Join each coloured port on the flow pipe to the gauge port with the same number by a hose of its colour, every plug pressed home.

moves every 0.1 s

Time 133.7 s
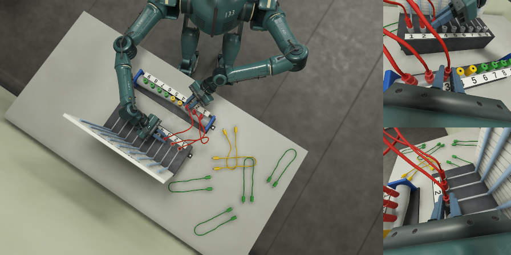C582 R471771274564560453442498418013e426750372 L493771311435560454443501582015e601723349

L499524499504500496500
R500527499 L499523499
R500521499 L499518499503500497500
R500513500504500502500 L499511500e497498500
R500505500503500501500 L499504500502500498500e498495502
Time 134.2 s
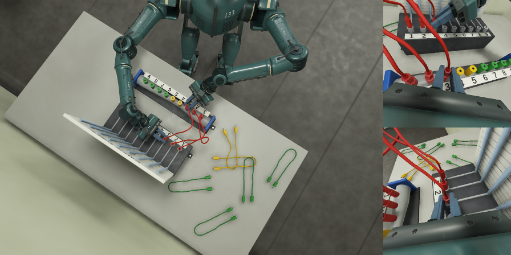C582 R471771274564561453442499419013e426749372 L493771311435561454443501582015e601722350

R499499500 L500499500501500499500e500495502
R499497500501499500500 L500497500
L500497500500500500500
hold
hold
hold
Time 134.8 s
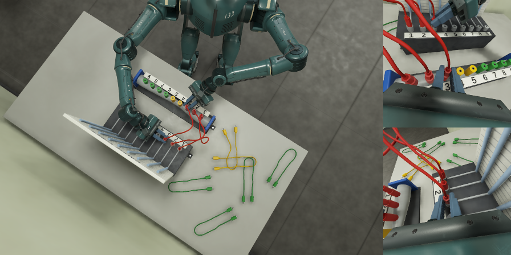C582 R471771274565562455443500418013e427749372 L493771311436562455443500582015e601721350

R499498501499501500514 L500498501499500501512
R499499501 L500500501
R500501501
R500503500
R499501501 L501501500
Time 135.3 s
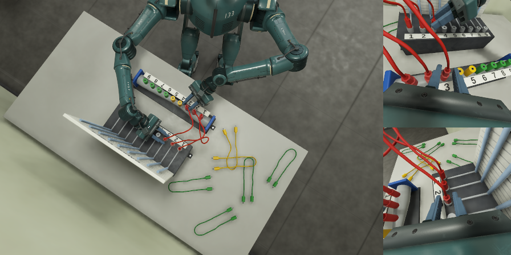C582 R471771274564561454442500418027e426749373 L493770312435561455443500582027e601721350

R498497502 L502498502
R496493503 L505494503
R493489504 L507490505
R490482506 L509483506
R489475508500499500507 L511476508501500500507
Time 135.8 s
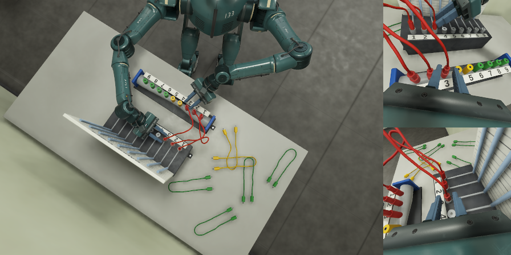C582 R467766276564561454442500418027e424746374 L496765313435561455443500582027e604719352

R487467509 L513468509e514483514
R486460510 L514462509
R488456514 L516457511
R491456518500501500500e492477511 L520455512500501500500
R497459524e487479517 L526456514500502500500
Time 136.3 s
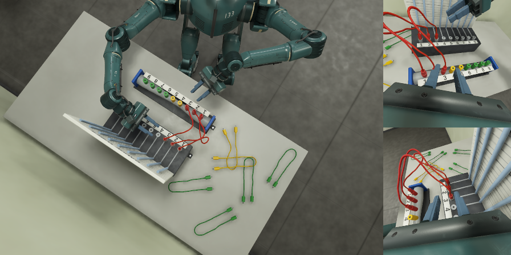C582 R461744283564561454442500418034e421736378 L505744319435561455443500582034e614711360

R505464531500502500500 L532460516500503499500
R514473538 L538466517500504499500
R520479545500503500500 L543471518500504500500
R524483549500503500500 L545476519500505500500
R526484551501503500500 L545479519500505500500
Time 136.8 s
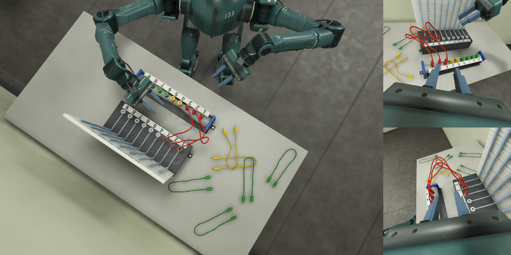C582 R469730305562561451438499422034e410731393 L526726329432561460450501586034e633715371

R527485551501503500500 L538484516501504500500
R527486551500503500500e489491525 L530487512501503500500e519508517
R526487550500502499500e492489523 L521491507500502499500
R525487548501502499500 L513495504500501499500
R522489540501502500500 L506498502
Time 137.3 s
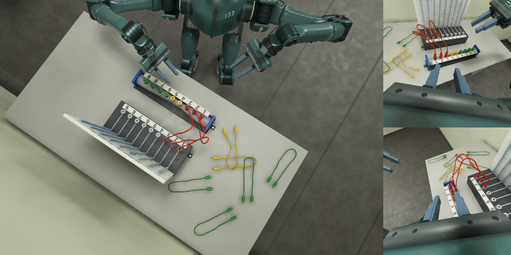C582 R483722332559561447433500426034e404726406 L541719335430562464455500589034e642719379

R517491532
R511494522501501500500
R507497513
R504499506500500500500
hold
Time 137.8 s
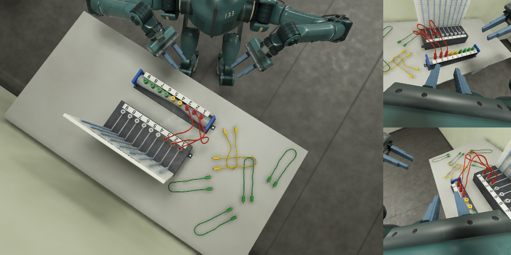C582 R489719343557562446431500427034e404723409 L542719335430562464454500589034e643720379

hold
hold
hold
B501500499
B509499489
B523496472
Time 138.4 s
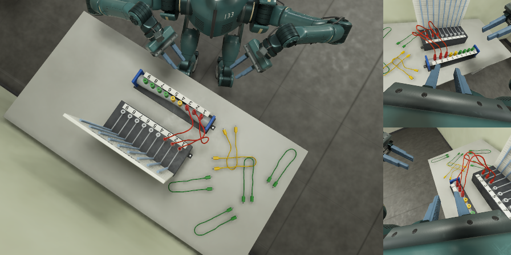C582 R487719342556562445430499429034e404723409 L539719333429561465456501590034e641720376

B536492456
B542491449
B539492453
B528495467
L501499501 B512498485
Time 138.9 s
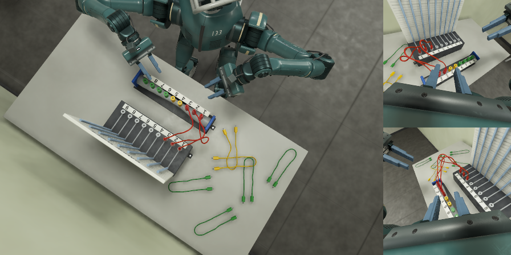C582 R464720331547562437420500440034e393723411 L514719314425562477471500596034e622719341

hold
hold
hold
hold
hold
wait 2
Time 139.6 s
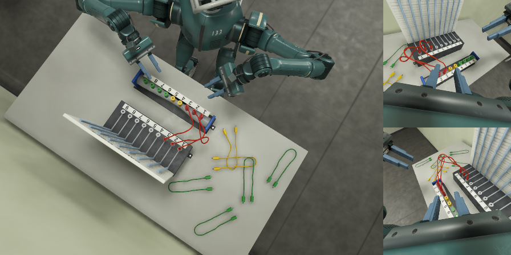C582 R465719332547562437420500440034e393723412 L515719315425562477471500596034e622719341

L502501496502498500500
L504502491505495501500
L507504484509490501500
L510506478514485502500
L513507470518480503500
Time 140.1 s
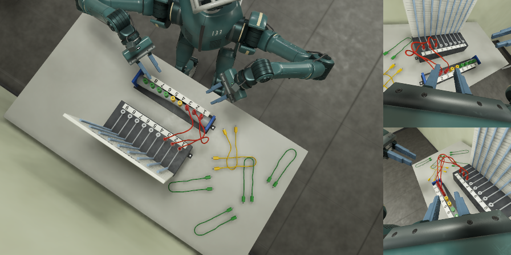C582 R465719332547562437420500440034e393723412 L518721309427564475458487590034e622720340

L516509464521476503500
L516509462523475504500
L517510461523474504500
L517510461523473504500e494496497
L517510461522473505500e493495497
